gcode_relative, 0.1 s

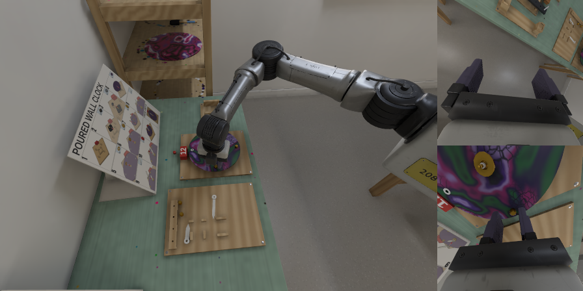R 410 -522 62, -4 -4 -100, -62 78 0, 31. L 467 191 274, 43 -39 -81, -35 -90 25, 94. Base. Camera 659 -209 659, -40 -47 -79, -76 64 1

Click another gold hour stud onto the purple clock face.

T1 G91 G1 X12.2 Y2.6 Z-0.2 A-0.3 B0.0 C8.8 S31.5
